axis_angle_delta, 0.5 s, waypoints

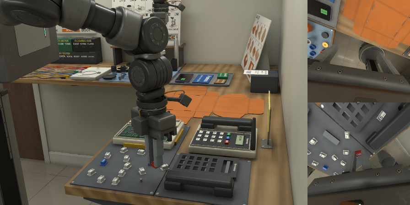R 565 -329 858, 0 0 -100, 73 -68 0, 15. L 494 395 1029, 0 0 -100, 0 -100 0, 110. Base. Camera 691 -1047 1240, -16 94 -31, 99 15 -5

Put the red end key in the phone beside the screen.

right position: -3.2 12.1 2.0; rotation: 0.01 0.01 -1.00 33.5; gripper: 1.3
left position: 0.0 0.0 0.0
base: 0.0 0.0 0.0
